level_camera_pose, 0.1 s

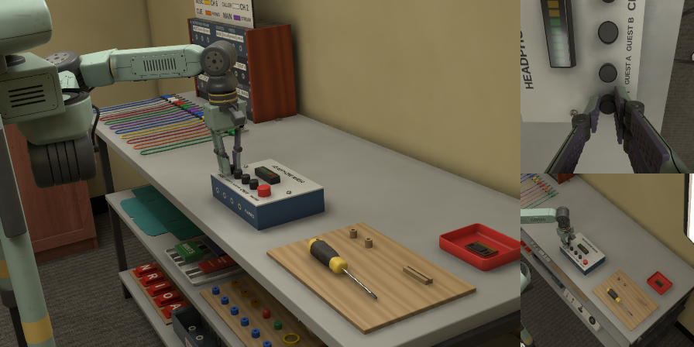R -109 495 1438, 1 100 0, -89 1 -45, 18. Base. Camera 576, -3 34 94, 100 8 0
R473624609501600500411501455018 B500500500

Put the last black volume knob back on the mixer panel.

R473627610500600500411500455010
